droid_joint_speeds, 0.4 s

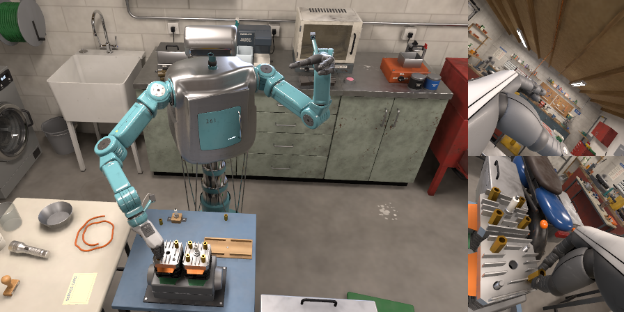R joints 56 53 -49 72 74 -55 -13, 584 -393 986, 0 0 -100, 94 35 0, 3, tips 15 34 125, 16 59 126, 7 45 69. L joints 75 22 -5 108 56 -69 85, 512 151 1552, 27 -96 5, -92 -28 -27, 96, tips 15 12 123, 21 -106 124, 4 -106 125. Torso joints 392. Base. Camera 1383 -418 2015, -73 28 -62, 36 93 0

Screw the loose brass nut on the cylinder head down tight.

[0.00, 0.00, 0.00, 0.00, 0.00, 0.00, 0.00, 0.93, -0.019, -0.007, 0.000, 0.021, 0.005, -0.001, 0.000, 0.000, 0.000, 0.00, 0.00, 0.00, 0.00, 0.00, 0.00, 0.00, 0.00, 0.000, 0.000, 0.000, 0.000, 0.000, 0.000, 0.000, 0.000, 0.000, 0.000, 0.000, 0.000, 0.000]
